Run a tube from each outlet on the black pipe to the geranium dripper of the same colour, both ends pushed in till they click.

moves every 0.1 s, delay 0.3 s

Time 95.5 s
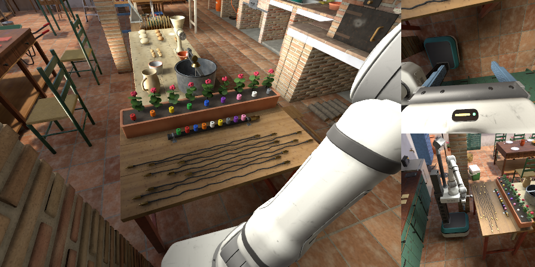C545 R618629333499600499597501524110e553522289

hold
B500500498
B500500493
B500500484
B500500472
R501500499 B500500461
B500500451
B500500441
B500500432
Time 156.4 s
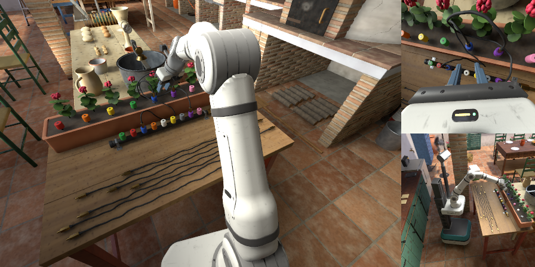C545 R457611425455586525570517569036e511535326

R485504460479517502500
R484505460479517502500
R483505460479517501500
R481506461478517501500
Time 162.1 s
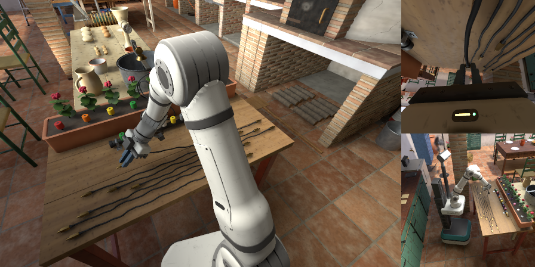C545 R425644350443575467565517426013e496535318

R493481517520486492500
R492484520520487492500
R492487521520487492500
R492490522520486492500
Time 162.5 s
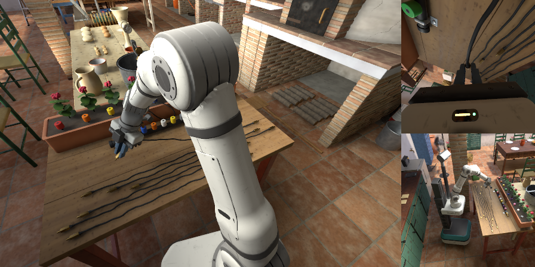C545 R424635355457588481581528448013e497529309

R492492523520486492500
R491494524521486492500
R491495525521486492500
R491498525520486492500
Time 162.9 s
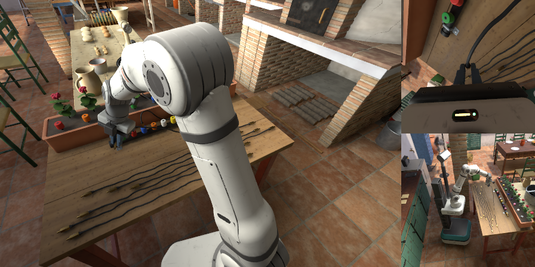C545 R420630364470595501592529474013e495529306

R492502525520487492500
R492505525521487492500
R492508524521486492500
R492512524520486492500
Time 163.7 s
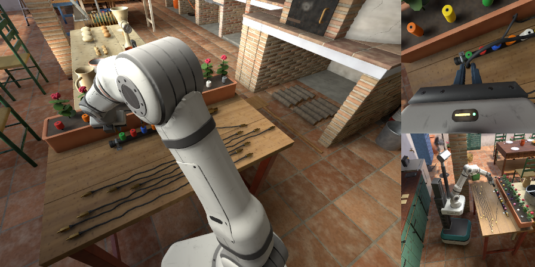C545 R413633385482587547596506526013e486533307

R498508508
hold
hold
hold
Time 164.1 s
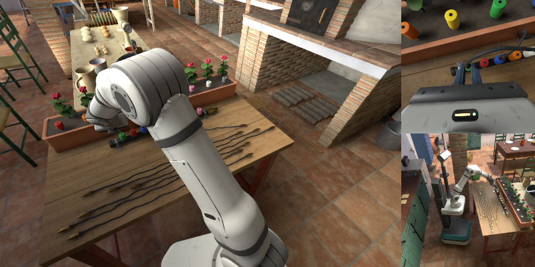C545 R410640393482582554595500532013e480539312

hold
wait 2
R501502498501499500500
R501504496
R501505498501500500500
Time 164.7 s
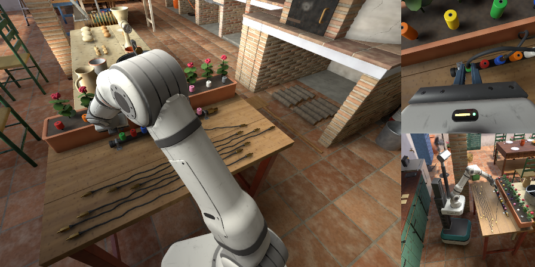C545 R410640393482582554595500532013e480539312

R500504501
R499504503
R499502503
R500502502
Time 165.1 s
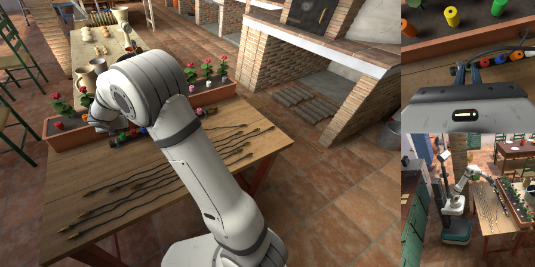C545 R410641392481581555594500533013e479539312

R500503501
R500505501
R500507501
R500510501
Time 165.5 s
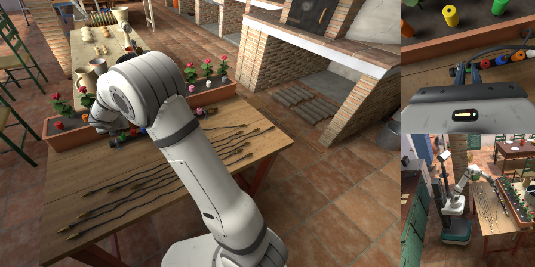C545 R410643393481581555594500533013e479540313

R500513501499501499500
R500514501498507499500
R500516501498515499500
R500516501497523499500
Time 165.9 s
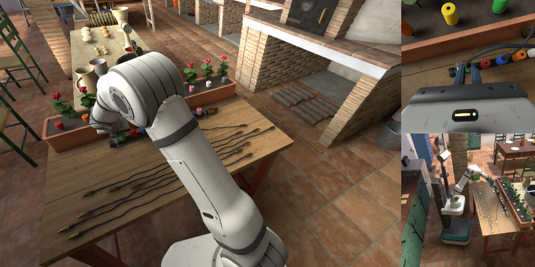C545 R410644394481581555594500533013e478541314

R500514501498527500500
R500514501498522500500
R500514501498511500500
R500516501497495500500
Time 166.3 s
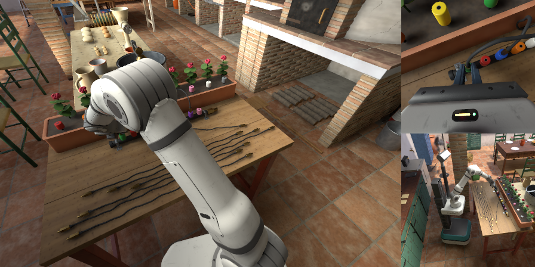C545 R410645394492581558599500514013e474544314

R500517501497482499500
R501518501497475499500
R500517501497475499500
R500516501498482499500
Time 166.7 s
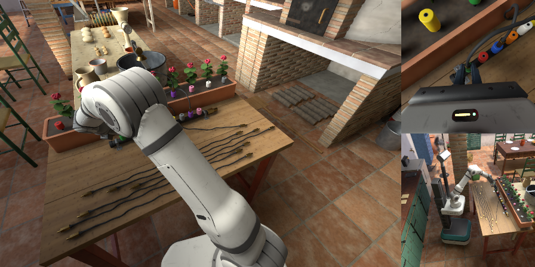C545 R409646394501581559600500497013e470547315

R500514501498490498500
R500509500498496498500
R500503500499499499500
R500499500
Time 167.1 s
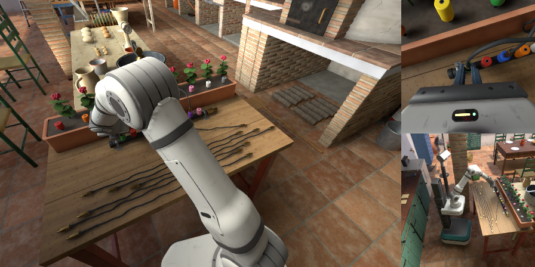C545 R409647394483581556596500529013e475543315

R500496500500499500500
R500495499
R500495499501500500500
hold
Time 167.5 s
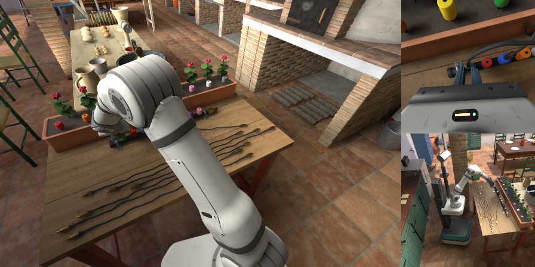C545 R410647393481581555595500532013e477542314

hold
hold
R500495499501500501514
hold
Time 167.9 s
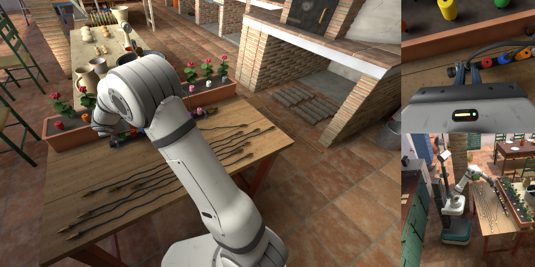C545 R410647393482582555595499533013e477542314

hold
hold
hold
R501501500
R502496497
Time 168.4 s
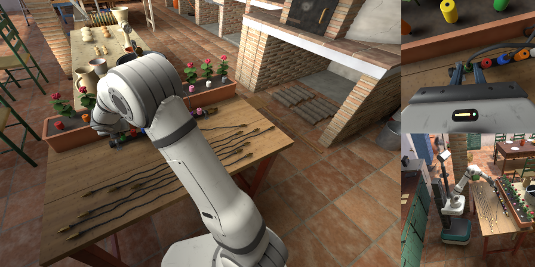C545 R410645393481581556595500533027e477542314

R504487491
R507476481500500499500
R510465471499499498500
R523464472496496495515
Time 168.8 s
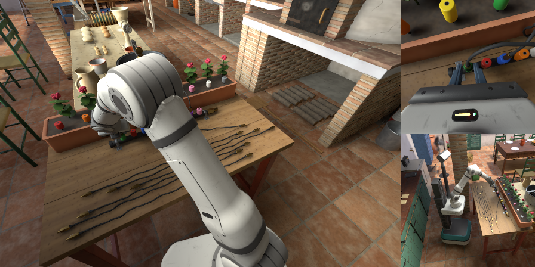C545 R410645393481581556595500533027e478541313

R544471483493492489500
R560481498491489484500
R566490509489486481500
R567495515488485480500
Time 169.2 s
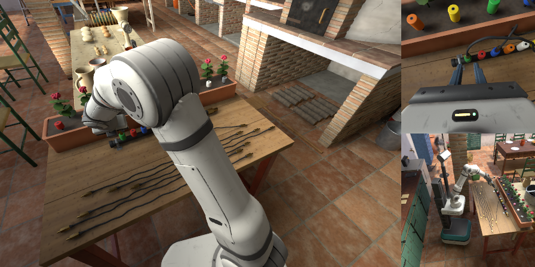C545 R416633383482583554594497535028e487532305

R567498519488486480500
R567500521488486480500
R567501522488486480500
R567500523489486480500
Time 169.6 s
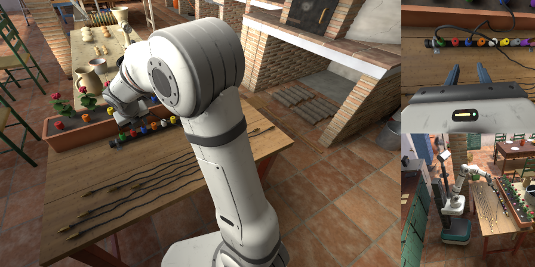C545 R442627385496592539583481553042e499527303

R568500522489485479500
R568500522489485479500
R567501523488486479500
R567501523488486479500
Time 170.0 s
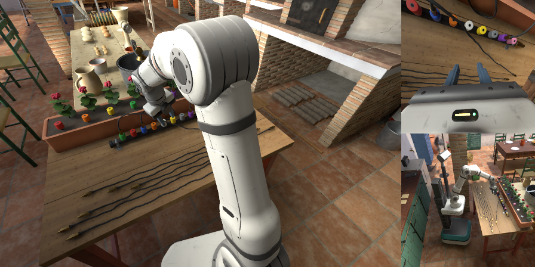C545 R469627394516596524563472572042e504528310

R567500523489486480500
R567500522489485480500
R567501522489485479500
R567503523489485479500
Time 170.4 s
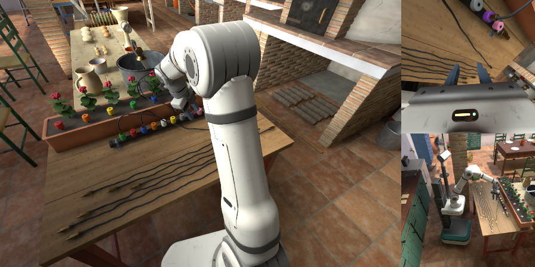C545 R497627403539591514537471588042e507531319

R566505523489486479500
R564512522489486480500
R561521521489486480500
R550532517490487483500
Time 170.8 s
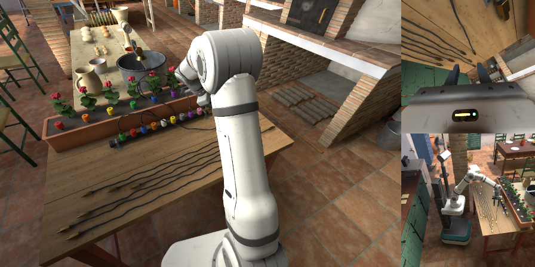C545 R524627412560579511509479597042e512536328

R531543511493491487500
R515543505496495492500
R505534502
R502520500500499499500
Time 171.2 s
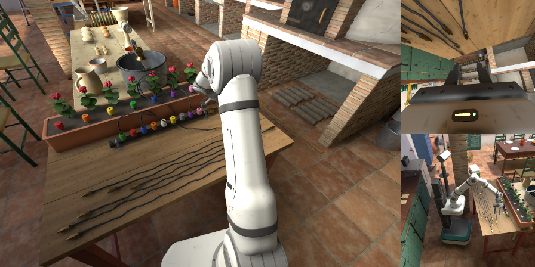C545 R548635421577562513487495599042e516544339

R500509500
hold
hold
hold
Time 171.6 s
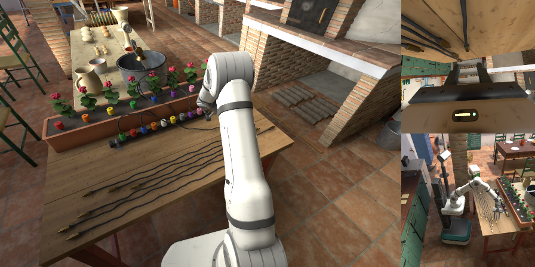C545 R552649422581557515482500598042e516552347

hold
R503509500500500500485
R506518501
R506524501
R505524501500500501500
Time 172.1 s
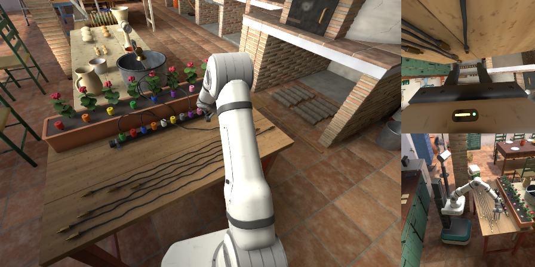C545 R552650422581557515482500598042e516552347

R503518500
R501511500500500500473
R500504500
hold
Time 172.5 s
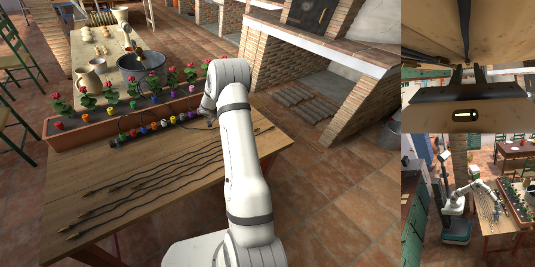C545 R555660423580558515482500598027e517557351

R500502501
R500500500
R500491500500500501500
R500477500
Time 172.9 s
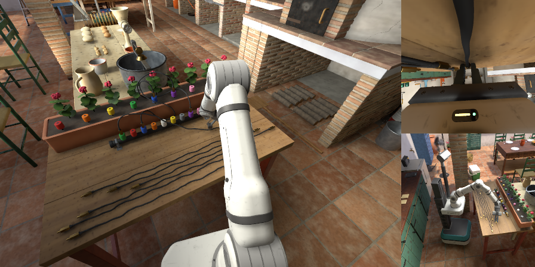C545 R555661423581557515482500598013e516559353

R500459500501502504500
R500447500502503507500
R500439500504506512500
R498436499505508516500
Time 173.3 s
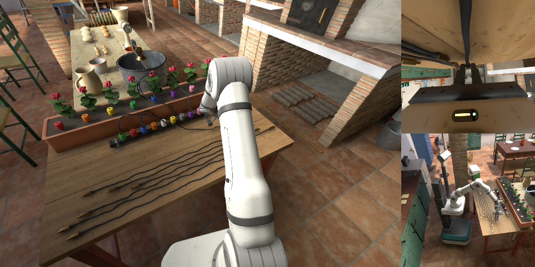C545 R555655422580558514482500598013e517556350

R488439498506509518500
R473445497506509519500
R454457496506509520500
R440470495506509520500
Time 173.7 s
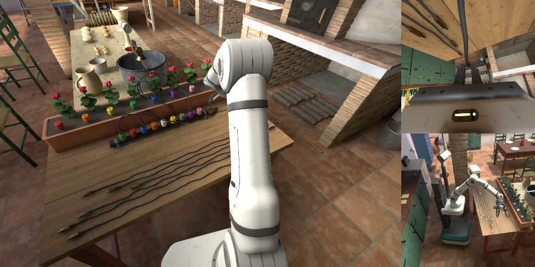C545 R554629422569572512492491599013e521542338

R432481494505509520500
R429487494505510520500
R428492494506510521500
R428494494506510521500
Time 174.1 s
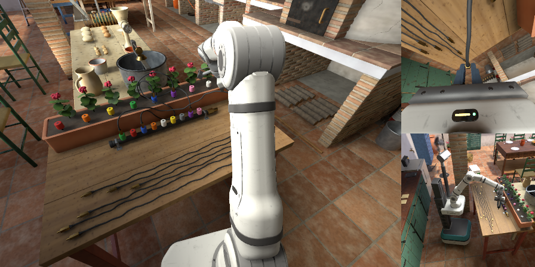C545 R533613420547587511509482598013e520534327

R428495494506510521500
R427495494506510521500
R427495494506509521500
R427495494506509521500
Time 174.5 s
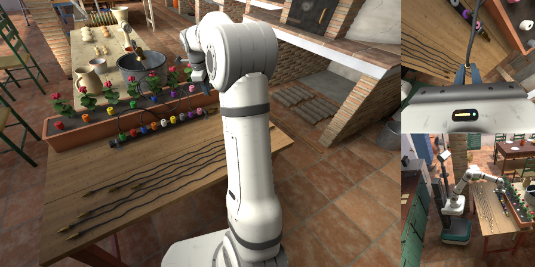C545 R503609418522597514529480594013e515532323

R427496495506510521500
R427497497506510520500
R427501500506510520500
R428506504507510521500
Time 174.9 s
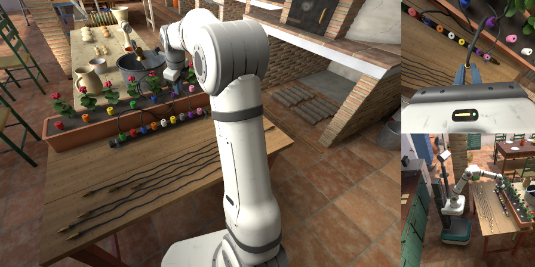C545 R473606415495598521547484587013e510531319

R431513510507509520500
R435519515506508518500
R446527522504506514500
R458531526502504509500
